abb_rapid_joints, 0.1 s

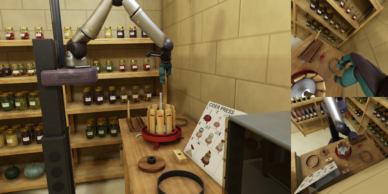R joints 29 47 25 93 26 46 -112, 549 18 349, 4 -1 -100, 16 99 -1, 25, tips 15 27 125, 24 67 126, 7 67 126, -9 40 66, -21 39 59. Torso joints 963. Base. Camera 199 -1204 515, 19 96 -20, 98 -20 -3
MoveAbsJ [29.2,46.7,25.3,92.5,26.5,45.9,-112.1], vmax, fine, tool0;
g_MoveTo 24.7;
Set_thumb [15.5,27.2,124.6];
Set_index [24.2,66.7,125.7];
Set_middle [6.6,67.1,125.5];
Set_ring [-9.5,40.1,65.8];
Set_little [-20.9,39.1,59.4];
Set_torso [962.6];
Set_base [0.0,0.0,0.0];

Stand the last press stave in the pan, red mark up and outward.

MoveAbsJ [23.7,43.3,28.3,102.9,35.2,25.8,-103.0], vmax, fine, tool0;
g_MoveTo 24.8;
Set_thumb [15.6,26.5,124.7];
Set_index [24.2,66.8,125.6];
Set_middle [6.6,67.0,125.5];
Set_ring [-9.5,40.0,65.7];
Set_little [-21.5,39.2,58.8];
